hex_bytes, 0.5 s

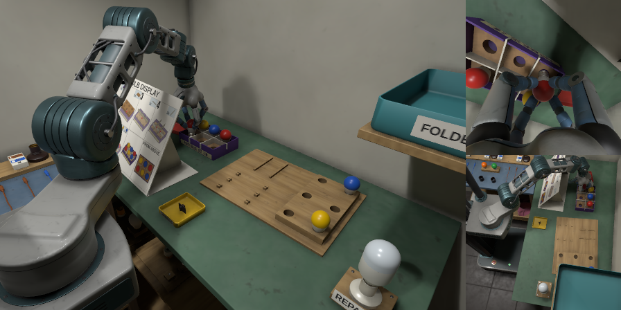R -150 446 993, 4 98 17, -54 -12 84, 37, tips 0 -27 157, 27 0 157, 0 29 157, -29 0 157. Base. Camera 533, 1 51 86, 100 -3 0

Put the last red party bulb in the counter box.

8047F387178879D802DCE800800800800800800800800800800800800800800800
